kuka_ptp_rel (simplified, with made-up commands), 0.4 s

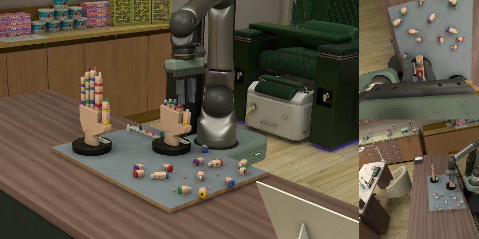R joints 50 -3 -15 108 6 71 -60, 226 -345 193, 14 -2 -99, -12 -99 0, 27. Torso joints 318. Base. Camera 1429 -1541 670, -68 66 -30, 69 72 3

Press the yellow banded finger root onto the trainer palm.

PTP_REL {A1 -1.54, A2 2.67, A3 1.78, A4 -1.89, A5 -5.94, A6 2.93, A7 5.13}
